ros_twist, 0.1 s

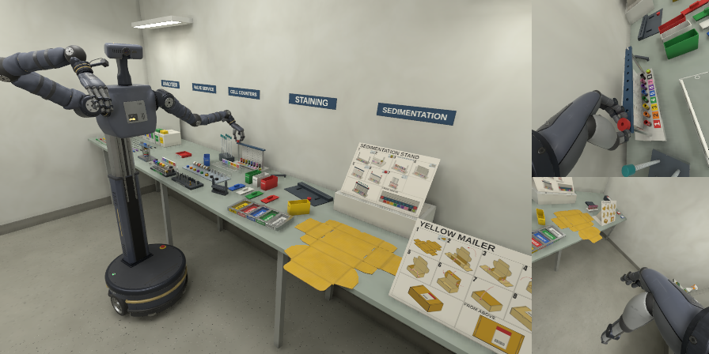R 425 -331 600, 0 0 -100, 100 0 0, 96, tips 15 -12 123, 21 106 124, 4 106 125, -13 107 122, -28 104 102. L 155 831 204, 0 0 -100, -96 -29 0, 19, tips 16 -29 125, 25 -64 126, 6 -63 125, -10 -43 56, -22 -42 51. Base. Camera 1650 -938 777, -53 77 -36, 82 57 2

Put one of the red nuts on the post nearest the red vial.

right_twist: {linear: {x: 0.000, y: 0.000, z: 0.000}, angular: {x: 0.00, y: 0.00, z: 0.00}}
right_gripper: {position: 0.096}
right_thumb: {thumb_x: 0.000, thumb_y: 0.000, thumb_z: 0.000}
right_index: {index_x: 0.000, index_y: 0.000, index_z: 0.000}
right_middle: {middle_x: 0.000, middle_y: 0.000, middle_z: 0.000}
right_ring: {ring_x: 0.000, ring_y: 0.000, ring_z: 0.000}
right_little: {little_x: 0.000, little_y: 0.000, little_z: 0.000}
left_twist: {linear: {x: 0.005, y: 0.005, z: 0.000}, angular: {x: 0.01, y: 0.00, z: 1.06}}
left_gripper: {position: 0.024}
left_thumb: {thumb_x: 0.002, thumb_y: 0.019, thumb_z: 0.002}
left_index: {index_x: 0.002, index_y: -0.020, index_z: 0.002}
left_middle: {middle_x: 0.000, middle_y: -0.018, middle_z: 0.002}
left_ring: {ring_x: 0.000, ring_y: 0.000, ring_z: 0.000}
left_little: {little_x: 0.000, little_y: 0.000, little_z: 0.000}
cmd_vel: {linear: {x: 0.000, y: 0.000}, angular: {z: 0.00}}
